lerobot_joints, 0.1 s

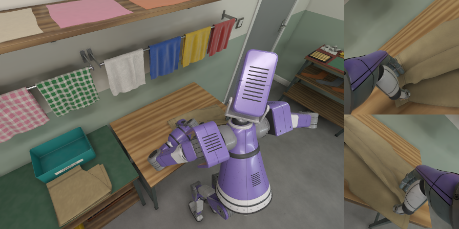R joints -16 73 3 142 16 -52 59, 332 -266 46, 5 1 -100, 99 11 5, 45, tips 15 17 124, 21 77 125, 4 77 125, -13 77 122. L joints 50 39 -59 134 4 -97 71, 401 103 47, 5 1 -100, -99 -11 -5, 45, tips 15 -17 125, 21 -77 125, 4 -77 125, -13 -77 122. Torso joints 437. Base. Camera -235 481 1052, 60 -27 -75, -39 -92 2
{"right_j1.pos": -16.5, "right_j2.pos": 73.2, "right_j3.pos": 3.1, "right_j4.pos": 142.3, "right_j5.pos": 16.1, "right_j6.pos": -52.0, "right_j7.pos": 58.7, "right_grip.pos": 47, "right_thumb_x.pos": 14.7, "right_thumb_y.pos": 16.5, "right_thumb_z.pos": 124.4, "right_index_x.pos": 21.1, "right_index_y.pos": 76.9, "right_index_z.pos": 125.4, "right_middle_x.pos": 3.7, "right_middle_y.pos": 77.1, "right_middle_z.pos": 125.3, "right_ring_x.pos": -12.8, "right_ring_y.pos": 77.4, "right_ring_z.pos": 121.8, "left_j1.pos": 50.2, "left_j2.pos": 38.9, "left_j3.pos": -58.9, "left_j4.pos": 133.7, "left_j5.pos": 3.7, "left_j6.pos": -96.5, "left_j7.pos": 70.9, "left_grip.pos": 47, "left_thumb_x.pos": 14.7, "left_thumb_y.pos": -16.9, "left_thumb_z.pos": 124.6, "left_index_x.pos": 21.5, "left_index_y.pos": -77.2, "left_index_z.pos": 125.4, "left_middle_x.pos": 3.8, "left_middle_y.pos": -77.0, "left_middle_z.pos": 125.4, "left_ring_x.pos": -13.0, "left_ring_y.pos": -77.4, "left_ring_z.pos": 122.0, "t1.pos": 436.8, "forward.pos": 0.0, "left.pos": 0.0, "turn_left.pos": 0.0}

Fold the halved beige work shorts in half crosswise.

{"right_j1.pos": -14.2, "right_j2.pos": 74.8, "right_j3.pos": 2.9, "right_j4.pos": 143.7, "right_j5.pos": 18.7, "right_j6.pos": -54.2, "right_j7.pos": 59.2, "right_grip.pos": 48, "right_thumb_x.pos": 14.8, "right_thumb_y.pos": 16.3, "right_thumb_z.pos": 124.4, "right_index_x.pos": 21.1, "right_index_y.pos": 77.4, "right_index_z.pos": 125.4, "right_middle_x.pos": 3.7, "right_middle_y.pos": 77.5, "right_middle_z.pos": 125.2, "right_ring_x.pos": -12.8, "right_ring_y.pos": 77.9, "right_ring_z.pos": 121.8, "left_j1.pos": 51.1, "left_j2.pos": 39.0, "left_j3.pos": -57.3, "left_j4.pos": 135.7, "left_j5.pos": 6.1, "left_j6.pos": -99.1, "left_j7.pos": 70.1, "left_grip.pos": 48, "left_thumb_x.pos": 14.9, "left_thumb_y.pos": -17.0, "left_thumb_z.pos": 124.6, "left_index_x.pos": 21.4, "left_index_y.pos": -77.7, "left_index_z.pos": 125.4, "left_middle_x.pos": 3.9, "left_middle_y.pos": -77.0, "left_middle_z.pos": 125.4, "left_ring_x.pos": -13.0, "left_ring_y.pos": -77.5, "left_ring_z.pos": 122.0, "t1.pos": 436.8, "forward.pos": 0.1, "left.pos": -0.1, "turn_left.pos": 0.0}
